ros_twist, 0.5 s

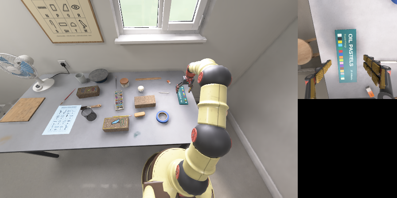R 690 -187 67, 0 1 -100, 6 100 1, 110. Base. Head -3 53. Camera 51 186 813, 60 -3 -80, -5 -100 0

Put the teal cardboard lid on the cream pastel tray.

twist: {linear: {x: 0.012, y: -0.003, z: -0.083}, angular: {x: 0.00, y: 0.01, z: 0.00}}
gripper: {position: 0.080}
cmd_vel: {linear: {x: 0.000, y: 0.000}, angular: {z: 0.000}}
head: {pan: 0.00, tilt: 0.00}
